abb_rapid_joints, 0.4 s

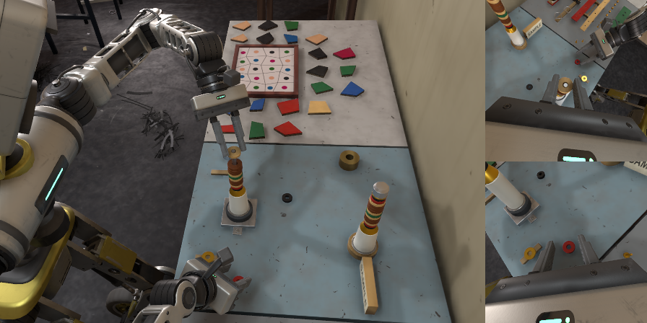R joints 88 45 -108 121 -128 34 37, 431 -27 47, 38 60 -71, 84 -54 0, 45. L joints 98 70 -78 121 -70 63 -11, 415 161 236, 31 -60 -74, -89 -46 0, 27. Torso joints 336. Base. Camera 535 -427 848, -12 66 -74, 99 11 -5
T_ROB_R: MoveAbsJ [88.0,44.6,-107.9,120.6,-127.6,33.7,37.2], vmax, fine, tool0;
T_ROB_R: g_MoveTo 45.1;
T_ROB_L: MoveAbsJ [98.4,69.7,-78.4,120.8,-69.8,63.4,-10.6], vmax, fine, tool0;
T_ROB_L: g_MoveTo 27.1;
Set_torso [336.4];
Set_base [0.0,0.0,0.0];

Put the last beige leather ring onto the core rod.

T_ROB_R: MoveAbsJ [83.8,43.1,-107.5,118.3,-132.0,33.4,38.2], vmax, fine, tool0;
T_ROB_L: MoveAbsJ [96.7,69.5,-79.4,121.6,-72.1,62.4,-10.3], vmax, fine, tool0;
T_ROB_L: g_MoveTo 0.0;
Set_base [0.2,0.0,0.0];
